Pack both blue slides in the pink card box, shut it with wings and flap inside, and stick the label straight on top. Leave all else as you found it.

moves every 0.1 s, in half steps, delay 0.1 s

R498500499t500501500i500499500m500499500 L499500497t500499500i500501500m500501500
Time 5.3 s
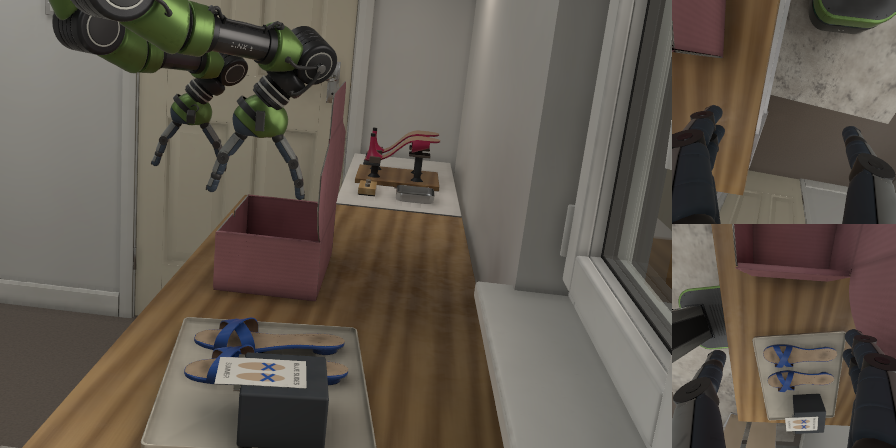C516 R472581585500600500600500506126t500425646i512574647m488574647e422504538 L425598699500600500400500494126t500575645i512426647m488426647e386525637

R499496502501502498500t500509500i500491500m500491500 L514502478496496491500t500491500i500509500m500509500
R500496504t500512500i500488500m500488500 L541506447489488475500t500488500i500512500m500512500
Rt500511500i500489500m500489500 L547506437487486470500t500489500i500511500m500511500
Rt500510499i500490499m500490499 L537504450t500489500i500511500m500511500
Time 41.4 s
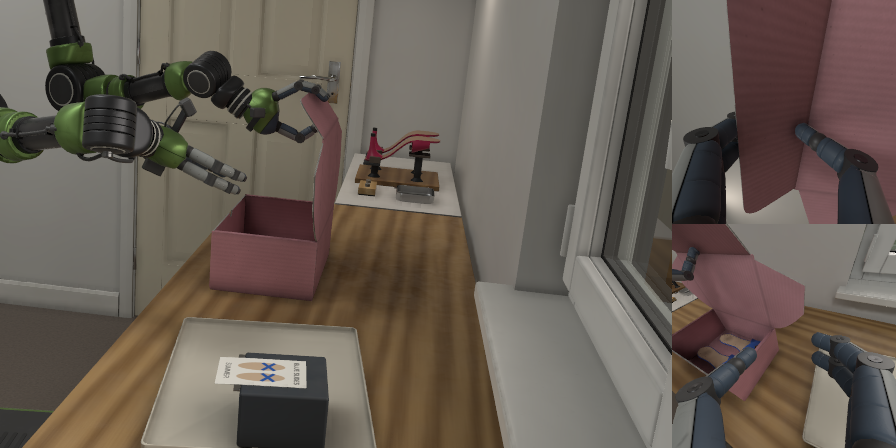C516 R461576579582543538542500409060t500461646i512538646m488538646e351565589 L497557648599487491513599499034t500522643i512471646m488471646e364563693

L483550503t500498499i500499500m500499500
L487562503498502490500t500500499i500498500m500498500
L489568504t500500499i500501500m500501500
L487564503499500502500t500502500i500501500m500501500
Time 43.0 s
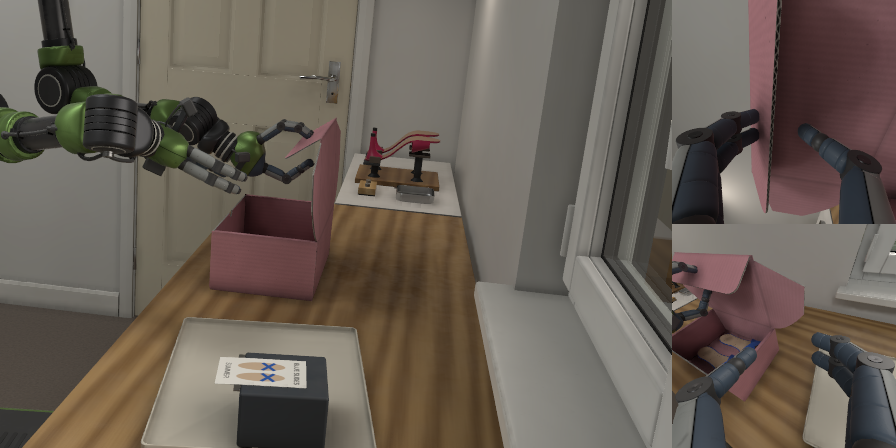C516 R461576579582543538542500409060t500461646i512538646m488538646e351565589 L491577648598485489515599499040t500524643i512466646m488466646e358564695

L496506503t500506501i500504500m500504500
L479490505500498509500t500513502i500498501m500498501
L460472509501498516500t500513502i500496501m500496501
L438456516502500523500t500509501i500495500m500496500
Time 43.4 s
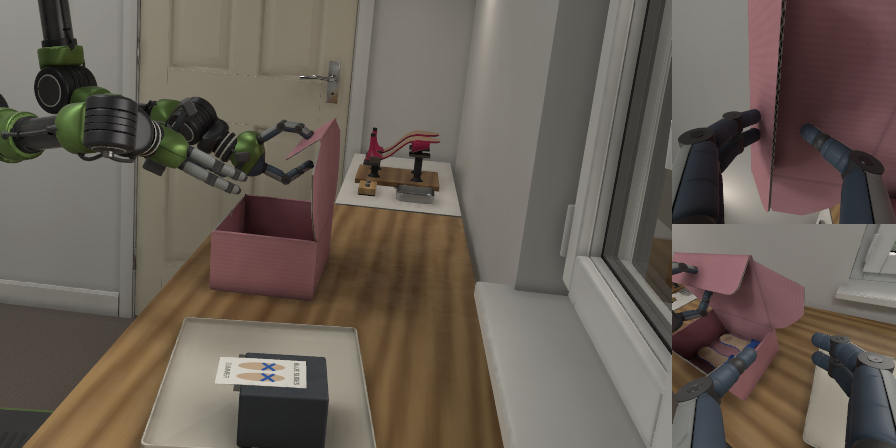C516 R461576579582543538542500409060t500461646i512538646m488538646e351565589 L491577648598486489514599499046t500529644i512466646m488466646e357564696

L421450528502500528500t500505501i500497500m500497500
L410454546497500532500i500497500m500498500
L408460563491500536500m500498500
L427476587474502538500
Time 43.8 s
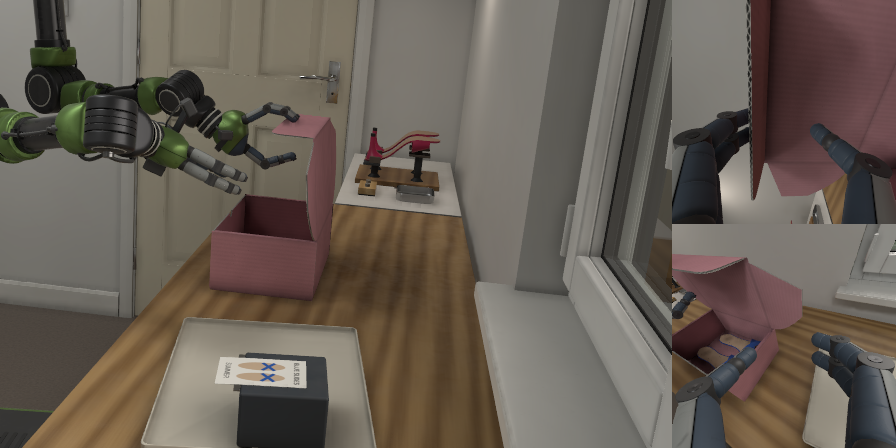C516 R461576579582543538542500409060t500461646i512538646m488538646e351565589 L481570652599500489500600499061t500539646i512461647m488461647e350565700

L451490601456502543500
L476504611440502544500i500502500m500501500
L492510610434500543500m500502500
L501514610429500543500
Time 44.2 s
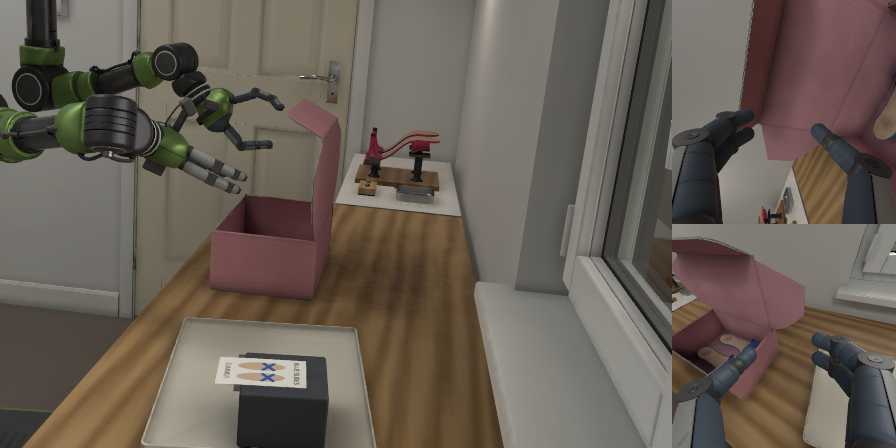C516 R461576579582543538542500409060t500461646i512538646m488538646e351565589 L471568666597520487477596481062t500539646i512460647m488460647e343565703

L503516609427500542500m500502500
L505516610427500542500
L507516611428500540500
L509518612428500540500
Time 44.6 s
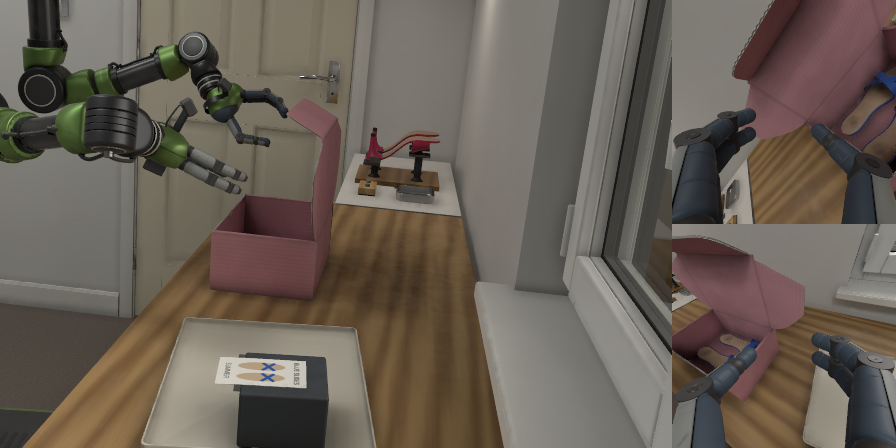C516 R461576579582543538542500409060t500461646i512538646m488538646e351565589 L472571683590536476457574448061t500539646i512461647m488461647e346565703

R503502499 L510518613427500542500
R527504491500498500500 L523520615427500542500
R558508482500494500500 L538522615430502541500
R584512475500490500500 L566524605439506537500
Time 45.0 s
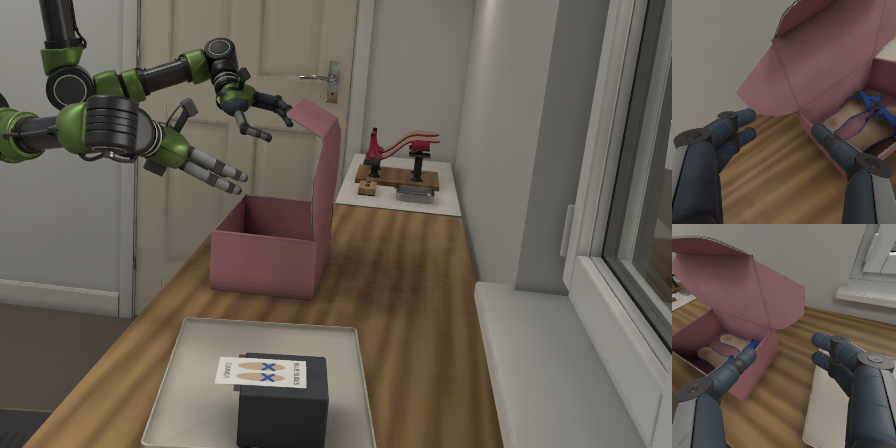C516 R462576579582543538542500409060t500461646i512538646m488538646e352565589 L474574700581543461444538426060t500539646i512461647m488462647e358564707

R598514471500488500500 L592524589451510531500
R603516469500488500500 L615520565467512521500
R602514466500490500500 L626518543480514512500
R593512471500490500500 L621516523492514507500
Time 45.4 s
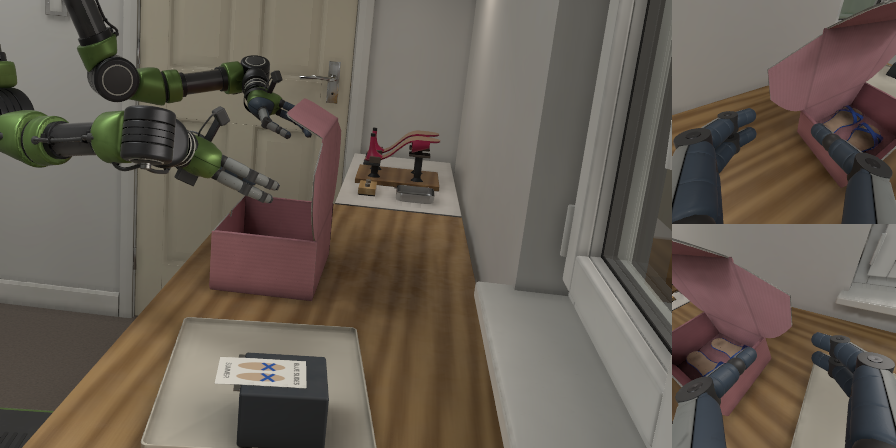C516 R474578575580543542546500411060t500461646i512538646m488538646e366563580 L484578713572543446438507422060t500539646i512461647m488462647e380557720

R582510474500492500500 L610514513498512504500
R570508477500492500500 L597512508502510501500
R548506484 L564508506502506501500
L535504502
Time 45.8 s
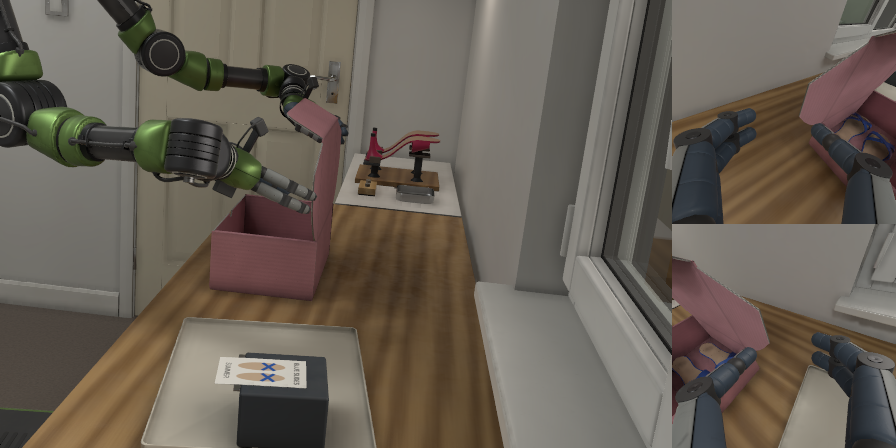C516 R490580571577542547552501414060t500461646i512538646m488538646e381557573 L505580718566542438431500427060t500539646i512461647m488462647e403540730

R509502496
hold
hold
hold
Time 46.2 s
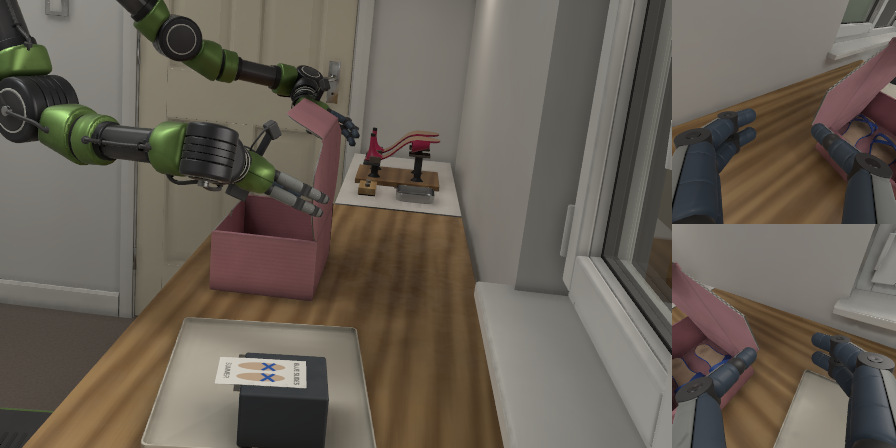C516 R493580569577542548553500415060t500461646i512538646m488538646e384555571 L509581718565542437430500428060t500539646i512461647m488462647e409534732

hold
hold
hold
R498502499
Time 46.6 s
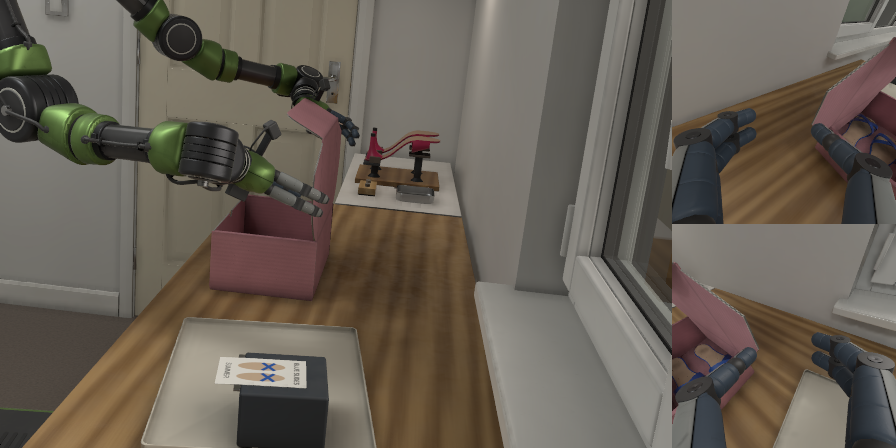C516 R494581569577543548553500415060t500461646i512538646m488538646e385555570 L509581718565543437431500428060t500539646i512461647m488462647e409533732

hold
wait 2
R505502534501498498500 L497500462
R511502566 L496500428498500499500
R516502589 L493500402
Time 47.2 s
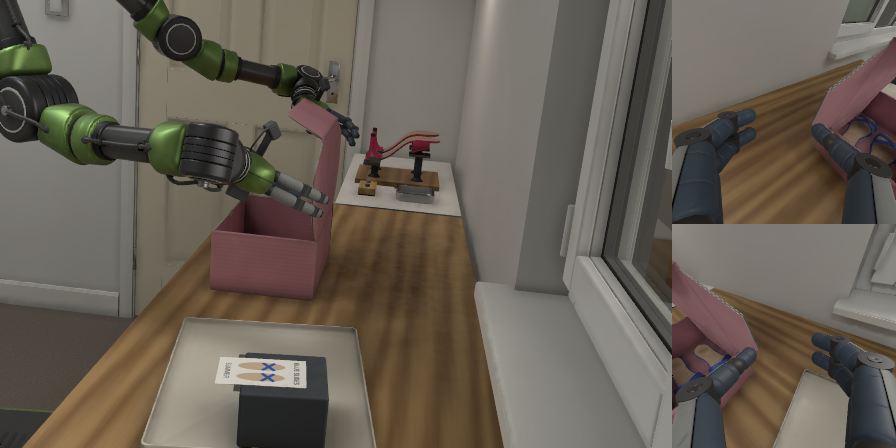C516 R494581570577542548553500415060t500461646i512538646m488538646e385555571 L509581717565543437431500428060t500539646i512461647m488462647e409534731

R516500593t500501500i500499500m500499500 L490500399i500501500
R514498588498500499500 L490500405
R510500581 L490500414t500499500
R507500571 L492500427t500495499i500503499m500504499
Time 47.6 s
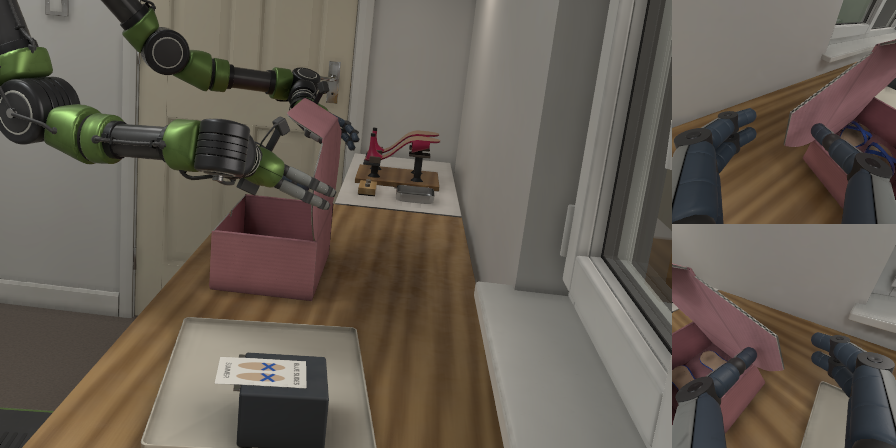C516 R497581584577542548553500415060t500461646i512538646m488538647e383556576 L509581702565542437431500428060t500539646i512462647m488462647e404542723

R504500558t500503500i500497500m500497500 L494500441500498500500t500497500i500503500m500503500
R501500543501508498500t500504499 L494500459500490500500t500496500i500503500m500503500
R496502530501518498500t500503500i500497500m500497500 L492502471500480500500t500497500i500503500m500503500
R493502519500532500500t500502500 L488502483501468498500i500502500m500502500
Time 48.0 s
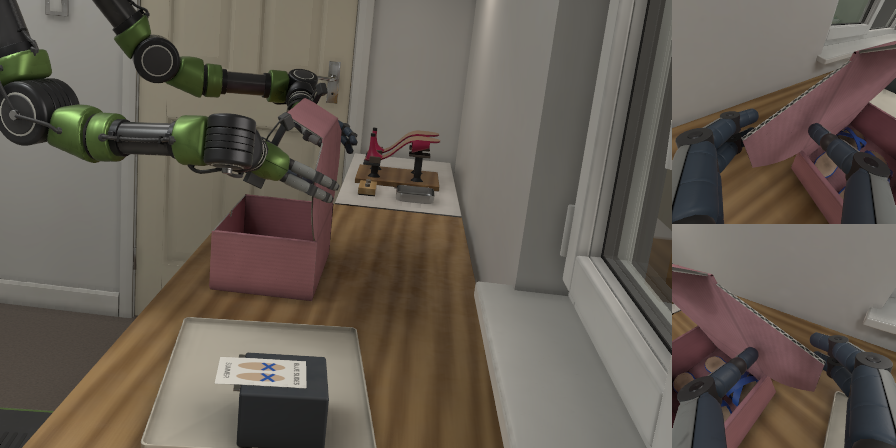C516 R498581594577542548553499415055t500463646i512536646m488536647e382558580 L508581692566543438432500427054t500536645i512464647m488465647e400546717

R487500513500544500500t500506499i500495499m500495499 L482502487499458497500t500493498i500505499m500505499
R480500512500550500500t500505500i500495500m500495500 L476500490498450499500t500496500i500505500m500505500
R473500513501554498500t500505500i500495500m500500501 L471500492498446499500t500496500m500500501
R470500516501552498500t500499501i500496501m500501501 L467500490498450499500t500502501i500504501m500500501
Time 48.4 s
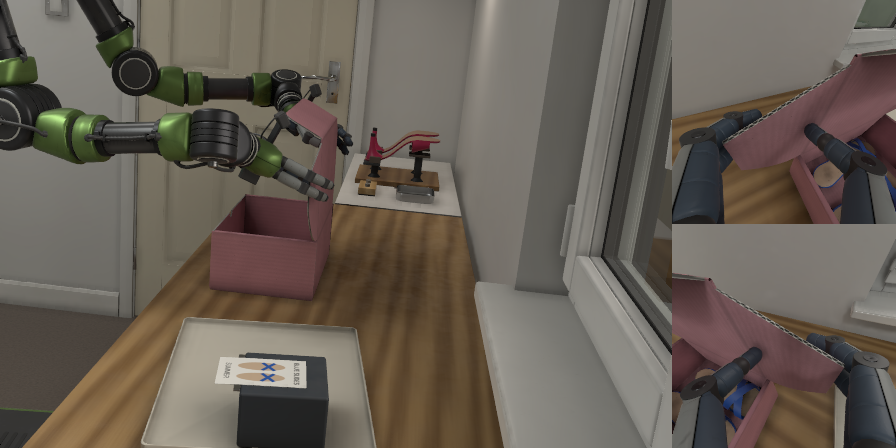C516 R497581596585543531535500406048t500468645i512532646m488534646e372562585 L506581690577543452447500415046t500531645i512469646m488467646e388554712

R469500518501546498500t500502500i500499500m500497500 L464500486498454499500t500498500i500501500m500503500
R467500521501534498500t500507498i500496499m500491498 L463500484501466498500t500493499i500505499m500508499
R465500525501522498500t500513497i500491498m500488498 L461500480501476498500t500488497i500509498m500512498
R465502529501514498500t500511497i500491498m500489498 L460500478t500489497i500509498m500512498
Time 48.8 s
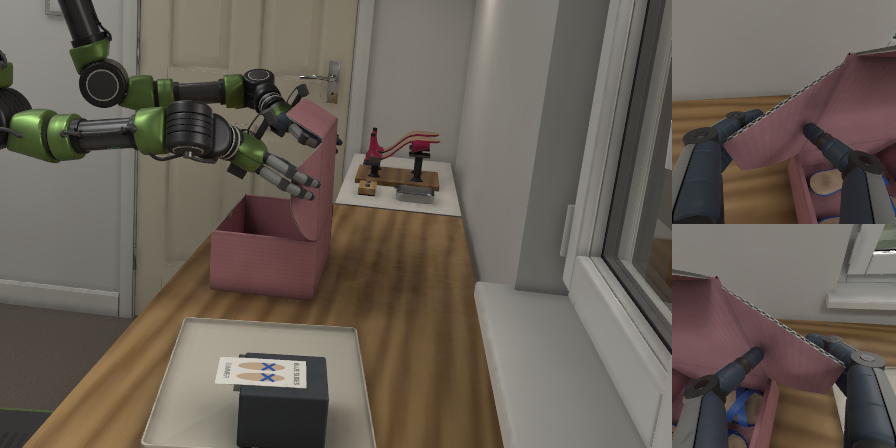C516 R493581598590542509510500401045t500470645i512530646m488534647e359564590 L502581689586542473470499405043t500528645i512470646m488466647e373561707

R468502533i500493499m500491499 L462502474t500493498i500508499m500510498
R470504537500502500500t500505499i500494499m500492499 L463504470t500495499i500506499m500508499
R474504538500496500500t500501500i500498500m500496500 L468504466500504500500t500499500i500502500m500504500
R479504541500490500500t500502500i500498500m500495500 L471504463500508500500t500498500i500502500m500504500
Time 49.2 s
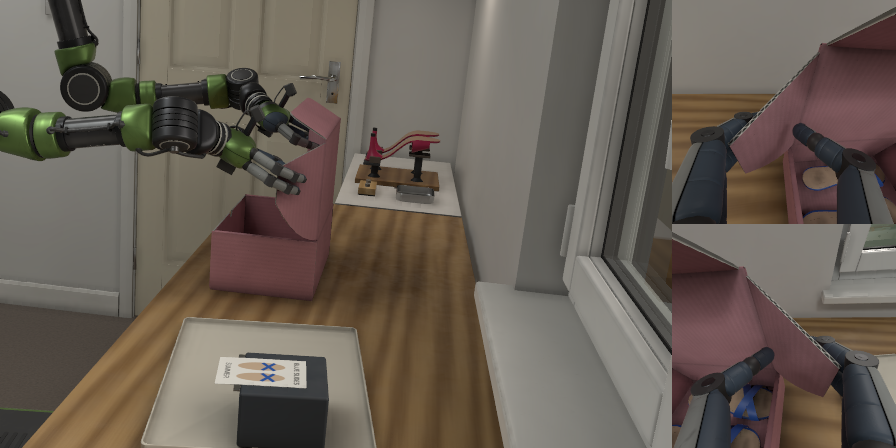C516 R487581602591542504504500400025t500481642i512521645m488526645e352565592 L496581686588542478475500403023t500517642i512479645m488475645e365563705

R484502541500486500500t500499501i500500501m500497500 L478502464500514500500t500501501i500500501m500503500
R490502538500484500500t500501500i500498500m500495499 L484502465500516500500t500499500i500502500m500505499
R495502536500482500500t500502499i500497499 L488502465500518500500i500503499
R502502532500480500500t500507498i500491498m500490498 L494502468500520500500t500494498i500509498m500509498
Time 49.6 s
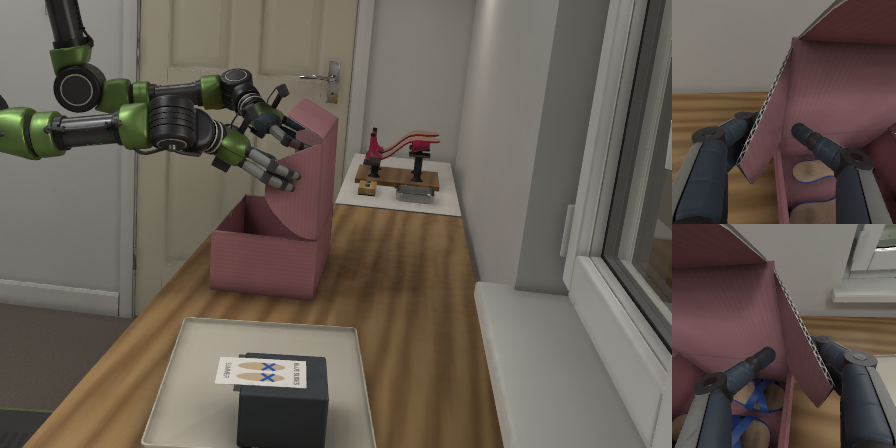C516 R485581608590542509510500400024t500482643i512522646m488525646e350565592 L492581680587542473470500404023t500517643i512478646m488476646e363563704

R505502530500480500500 L498502472500520500500t500494499
R504502520500484500500 L499502479500516500500t500495499m500507499
R501504512t500504500i500492499m500495500 L497504487t500496499i500508498m500505499
R492506507501494498500m500496500 L489506495499506497500t500496500i500508499m500504500
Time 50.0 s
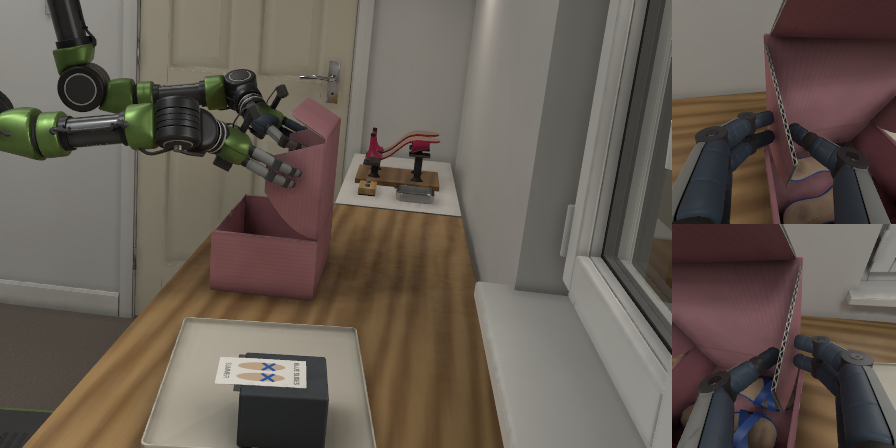C516 R485581613589542517519500402012t500488641i512518645m488516644e353565592 L492581676584542465461500408011t500511641i512482645m488484644e365563704

R482512504501496494500t500503500i500493499 L482512500498504495500m500503500
R471518503501496489500t500504499i500493498m500496499 L472518502496502491500t500497500i500508499m500503500
R465524503502496487500i500492498 L465524503495504488500t500496499i500509498m500504500
R462532503504496484500m500497499 L462530503494504486500
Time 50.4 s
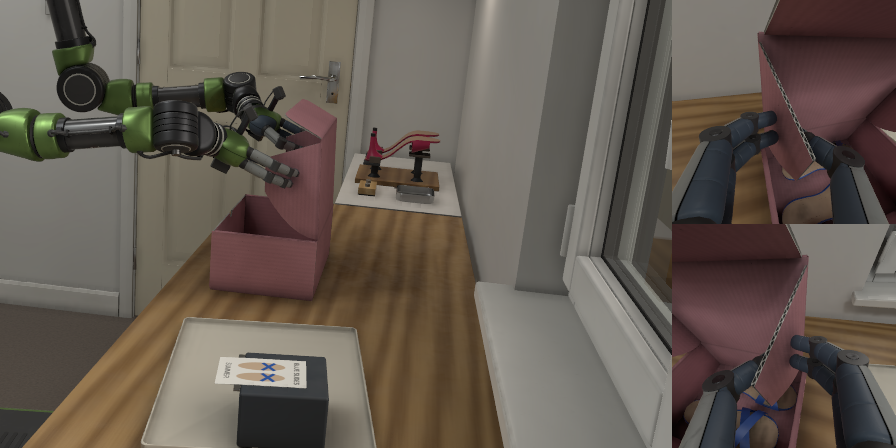C516 R483582613590539520521500402005t500491641i512515645m488512644e351565592 L490582675584540462459500409005t500508642i512484645m488488644e364563704

R460538504505494482500i500491498m500498500 L460536504493504483500t500495498i500510497
R457544505505494480500t500503499 L457544505491504482500i500511497m500503499
R455550504505494480500m500498500 L455550504489504481500
R458554503506496479500t500504499 L458554503490506479500
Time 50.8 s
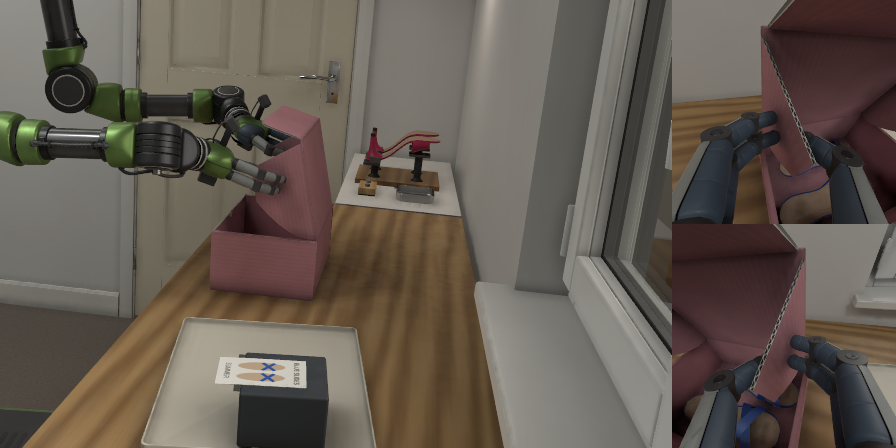C516 R478586614593531522523500403004t500492641i512515645m488510644e344565592 L484586676586531460458500409003t500508642i512485646m488490644e358564704

R462556503505496478500i500491498 L462556503490504479500t500495498
R468556502505496480500t500505499 L467556503491504482500
R472554502505496482500t500505498m500497499 L474552503493504483500
R479548501504498484500t500506498i500491498 L479548503494502486500i500509497
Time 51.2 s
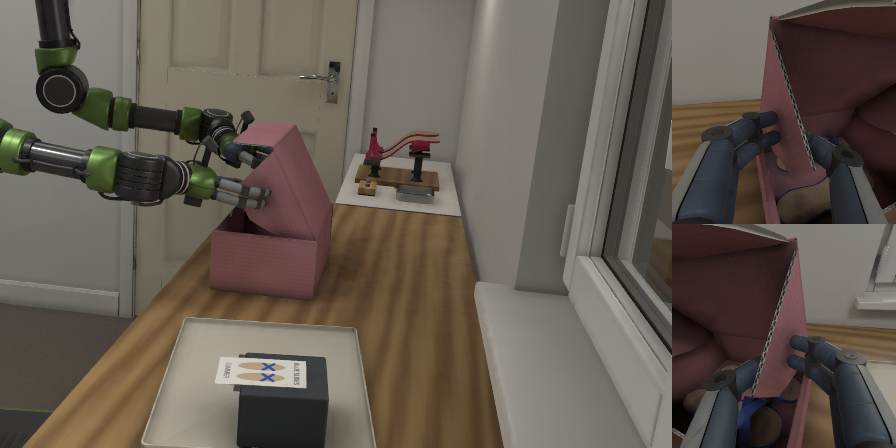C516 R472593614595519524525500403003t500492642i512514645m488510644e339565593 L478593677588519457456500410003t500508642i512485646m488490644e353565704

R485542499503498486500i500490497 L485542504495500488500
R488536496504500488500 L488536505496498491500t500494498
R491530496502502492500m500497499 L490530506497498492500
R493522492501508494500t500506497m500496499 L494522508498492495500i500508498
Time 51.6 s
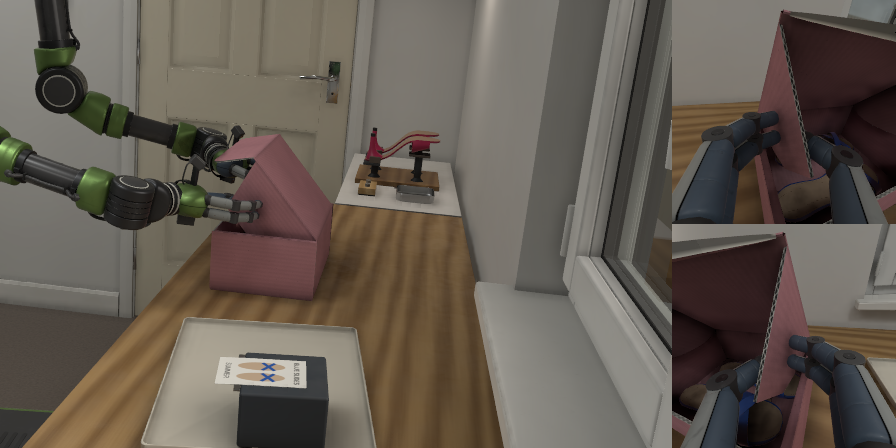C516 R469599614596511525525500403002t500492643i512513645m488510644e339565593 L475599678589511456456500410002t500508642i512486645m488490644e353565704

R496516491501512498500i500492498 L497514510499490497500i500508498m500504499
R496510494 L498508508500490500500t500494497
R497506496500506500500
Rm500495498 L499504502m500505498
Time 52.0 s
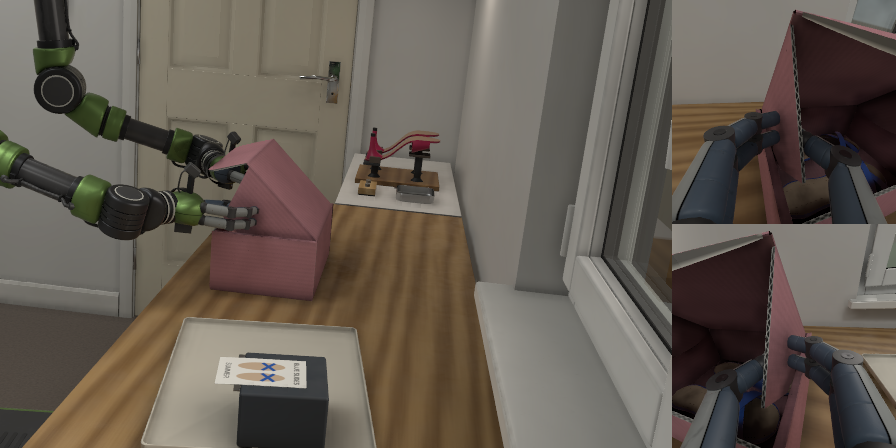C516 R468602613598508521521500402001t500493642i512511645m488510644e338565593 L474601679591508460460500408001t500507642i512488645m488489645e352565704

hold
Rt500506497
Li500506499
Lt500495498i500504499m500504499
L499502497t500498500i500502500m500501500
L497502496t500501500i500499500m500499500
Ri500494498 L487502494t500502500i500498500m500498500
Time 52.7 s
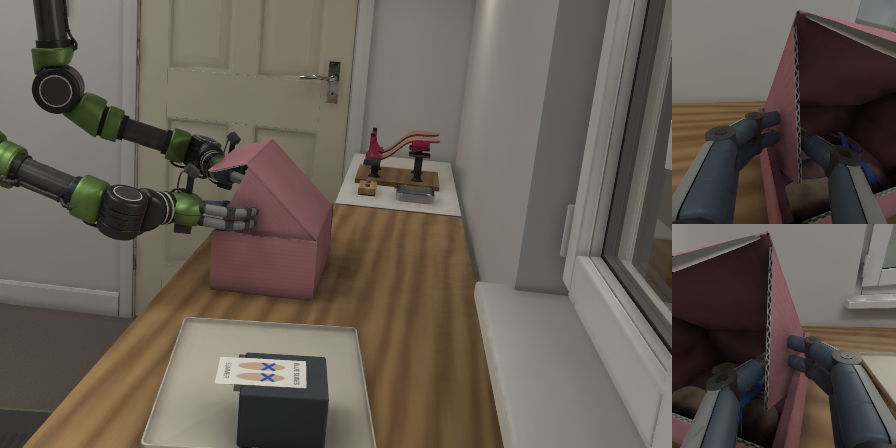C516 R468602612598508519519500402000t500493642i512511645m488510644e338565593 L474602680592509461461500408001t500507643i512488646m488489645e351565704

L474502494t500503500i500497500m500497500
L445502499t500504500i500497500m500497500
L418498508t500502503i500499500m500497501
L404494521501500503500t500502503i500499500m500498501
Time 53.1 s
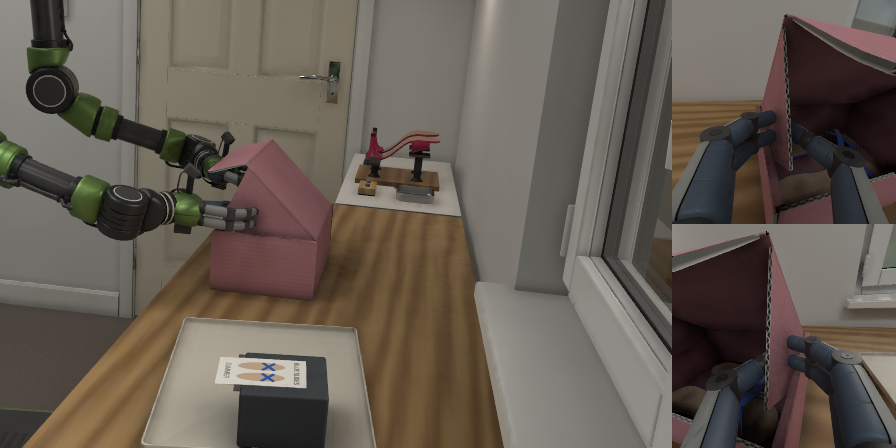C516 R468602612598508519519500402000t500493642i512511645m488510644e338565593 L470602679592509461461500408010t500510643i512483646m488484645e348565703

L408486536503498508500m500498501
L443468568506496519500t500497501
L484452595513496531500t500496500
L530434605517494547500t500495500
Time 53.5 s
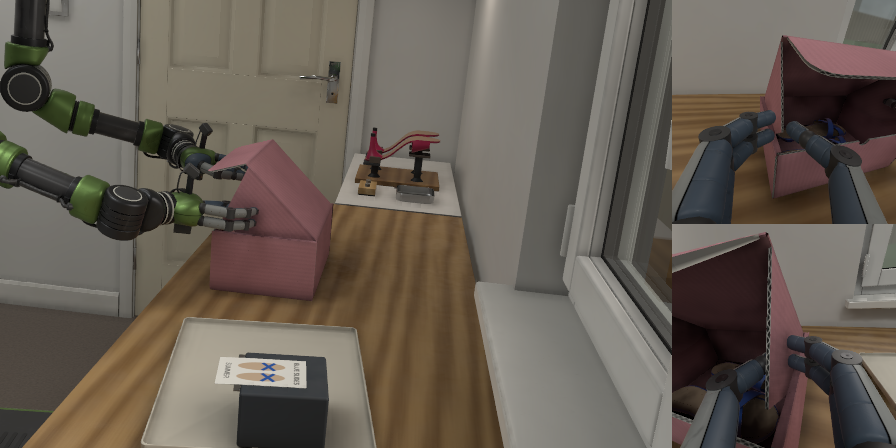C516 R468602612598508519519500402000t500493642i512511645m488510644e338565593 L457599686591515462462500408011t500510646i512483646m488482646e335565700

L564426595522492558500t500499499i500501500m500501500
L596420564523488565500t500495498i500505499m500505499
L614418531523486570500t500498500i500504500m500505500
L629416502523484570500i500504500
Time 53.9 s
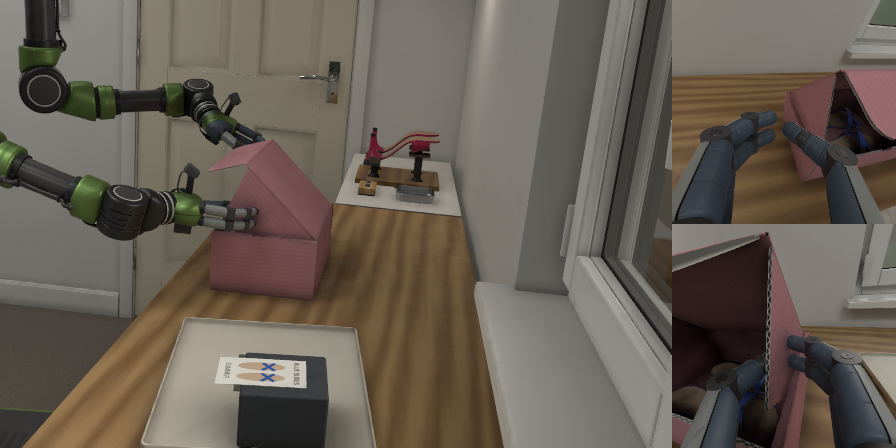C516 R468602612598508519519500402000t500493642i512511645m488510644e338565593 L467588699583545468465499406004t500506644i512485646m488484646e343565702

L633420480522484572500i500503500m500504500
L628432446523486570500i500504500m500504500
L615450410522488567500i500504500m500504500
L584478372518492558500i500504500m500504500
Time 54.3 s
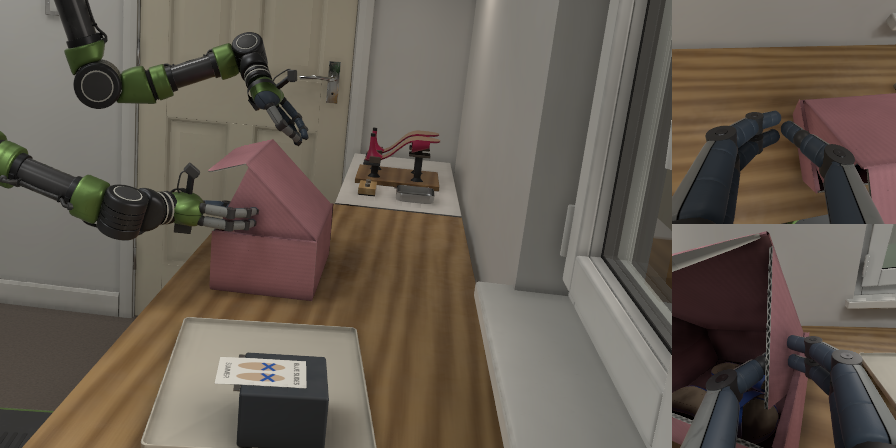C516 R468602612598508519519500402000t500493642i512511645m488510644e338565593 L487578696562577481472499404000t500505645i512489646m488489646e372561708

L556504345514494547500i500504500m500505500
L530524329511496537500i500504500m500505500
L518536323508498529500i500504500m500504500
L510542324505500525500t500497499i500501499m500502499
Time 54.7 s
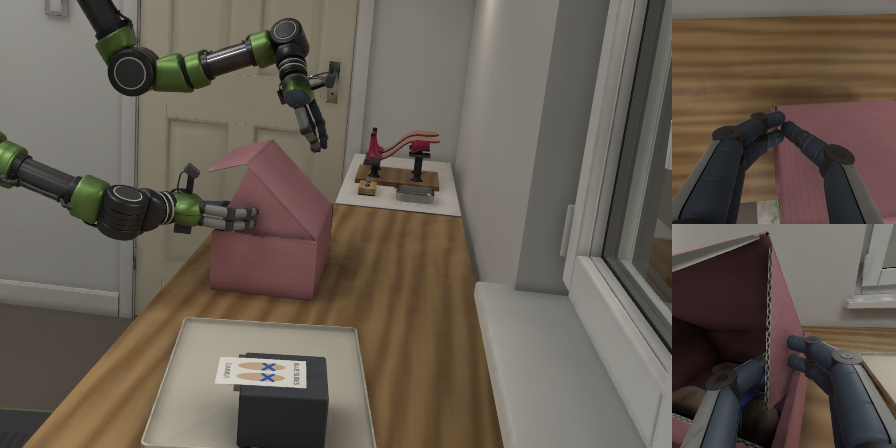C516 R468602612598508519519500402000t500493642i512511645m488510644e337565593 L496578673540591490476500403000t500505645i512493646m488494647e393552701

L504548332504500522500t500492497i500505498m500505498
L491550370504500518500t500487494i500508496m500508496
Rt500505498i500496499m500496499 L477550417503500513500t500491496i500506498m500507497
Rt500502500i500499500m500499500 L466550461t500499499i500501500m500502499
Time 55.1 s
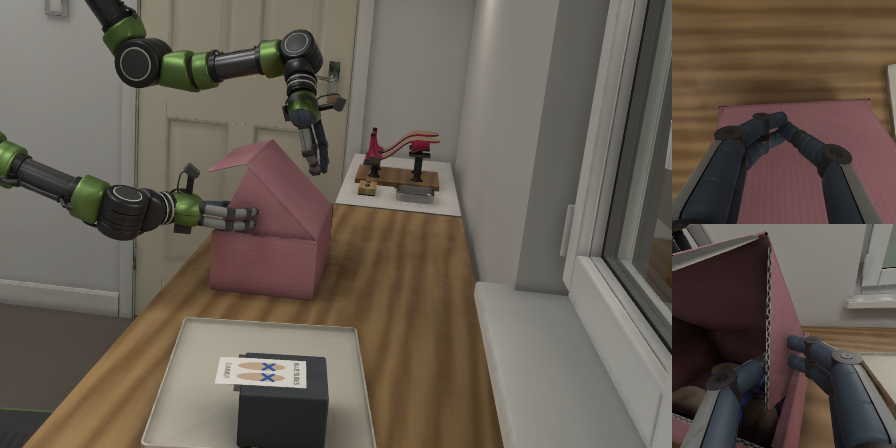C516 R468602612598508519519500402000t500493642i512511645m488510644e337565593 L497586648529596493476500403000t500502644i512495646m488495646e401545690

R497502505t500499500i500501500m500501500 L460546486m500501500
R488502510t500498500i500502500m500502500 L468534497i500501500
R475502514t500496500i500503500m500503500 L481520502
R450502515t500496500i500503500m500503500
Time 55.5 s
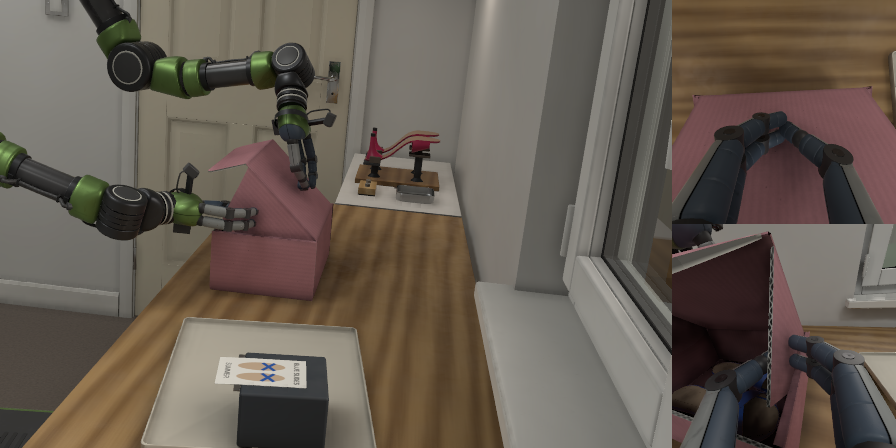C516 R467602613598508519520500402005t500492642i512514646m488513645e337565593 L492592645527596493476500403000t500503644i512494646m488495646e398547688

R425500511 L495506502
R408498510i500500499m500501499
R399494510499500502500t500498503i500501500m500503501
R397476513497496514500
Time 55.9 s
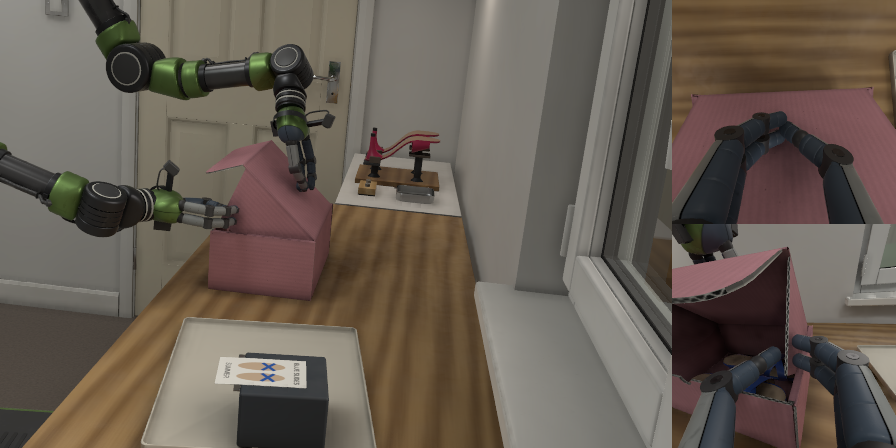C516 R456602615598509520520500402011t500488642i512517646m488516645e328563594 L491592645527596493476500403000t500504644i512494646m488495646e397548688

R399456518495494529500t500500503i500501501m500503502
R417430532491494540500t500503501m500502501
R439410550490500546500t500505500
R467400566491504545500t500506500
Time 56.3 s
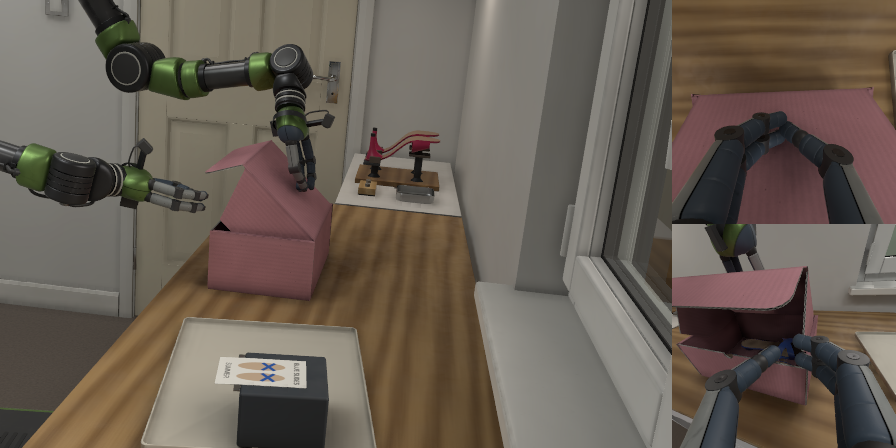C516 R442595618595524522522500403013t500488646i512518647m488519647e312558595 L491592645527596493476500403000t500504645i512494646m488495646e397548688

R487396579491508540500t500505500
R502404590495506533500t500502499i500497499m500497499
R511416602496504525500t500505497i500493498m500493498
R518432612496500521500t500502500i500495500m500495500
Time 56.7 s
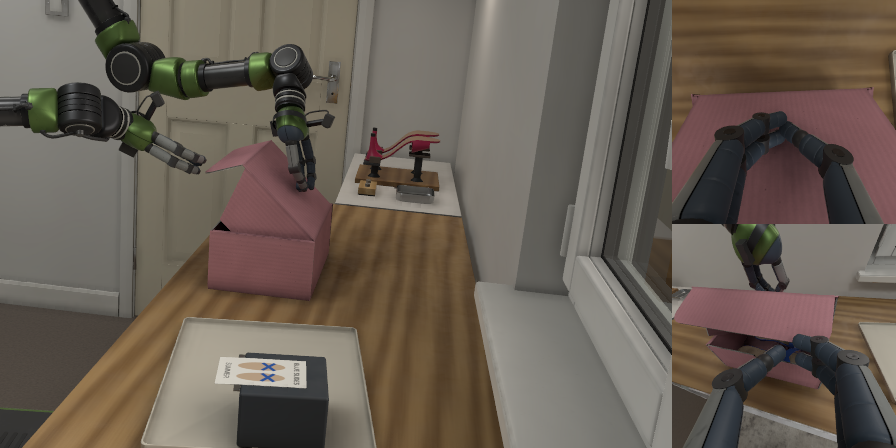C516 R439580630588545518520499402007t500493645i512517646m488518646e309557585 L491592645527596493476500403000t500504645i512494646m488495646e397548688

R519444613498498517500t500501501i500496501m500496501
R516462584i500497501m500497501
R509480549i500495500m500495500
Ri500494500m500494500
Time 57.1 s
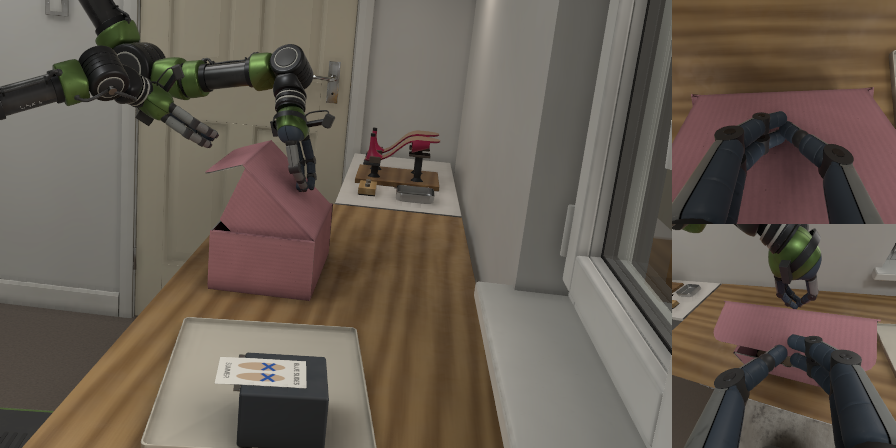C516 R442572646583552518521500402000t500495645i512512647m488513647e323561580 L491592645527596493476500403000t500504645i512494646m488495646e397548688

Ri500494500m500495500
Ri500495500m500495500
Rt500502499i500498499m500498499 Lm500501499
R502506501t500506497i500495498m500495498
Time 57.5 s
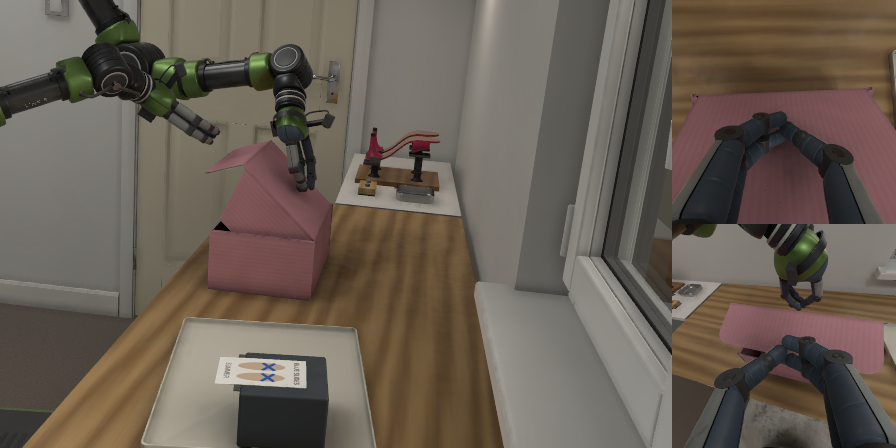C516 R443571647583553518521500402000t500495646i512506647m488507647e325562581 L491592645527596493476500403000t500504645i512494646m488495646e397548688

R520522501499500497500t500510495i500493496m500493497 L495504502
R539542497501502494500i500493496m500493497 L495506502500502500500
R553552497501502489500t500502499i500498499m500499499 L492506503
R555554497503500486500t500501500i500499500 L492508503
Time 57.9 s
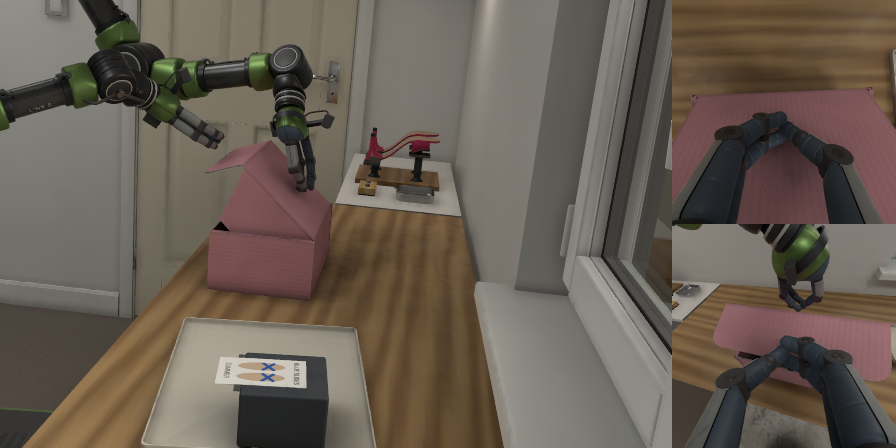C516 R446575647584551518521500402000t500498644i512505646m488505646e327562582 L491592645527596493476500403000t500503644i512494646m488495646e397548688

R541550498505500482500 L492508503
R525548499504500479500t500501500m500499500 L492508503
R514548498505500476500
R510546498505500473500 L493506501
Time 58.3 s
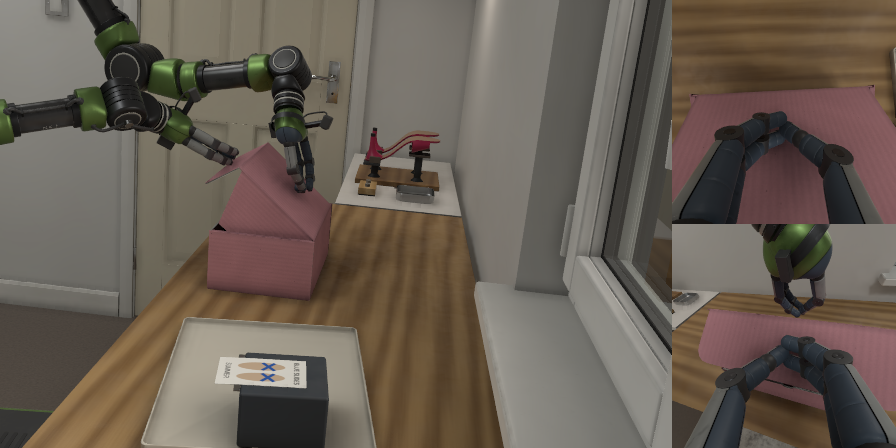C516 R453582647588543519521500402000t500497645i512506646m488506645e329563584 L490593645527596493475500403000t500503644i512494646m488495646e396549689

R515546496506500470500
R519544498505500467500 L495506502501500503500
R522542496506500465500
R522538496506502465500 L495504502
